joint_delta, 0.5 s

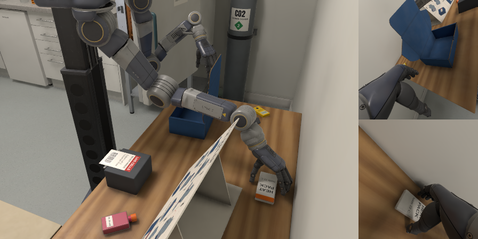R joints -8 43 39 49 -36 -47 -6, 652 -343 818, -6 -24 -97, 97 -25 0, 85, tips 15 -3 124, 21 97 125, 4 97 125, -12 97 122, -28 98 106. L joints 32 10 0 114 40 -112 -63, 372 254 938, 0 0 -100, -63 78 0, 96, tips 15 9 124, 21 -102 126, 4 -102 126, -13 -102 122, -28 -101 104. Torso joints 641. Base. Camera 490 -1038 1507, -15 82 -56, 98 18 -1

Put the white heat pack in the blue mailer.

R500500500499500500500488t500506500i500494500m500495500r500495500l500497501 L500500500500500500500501t500500500i500500500m499500500r500500500l500499500 B500500500
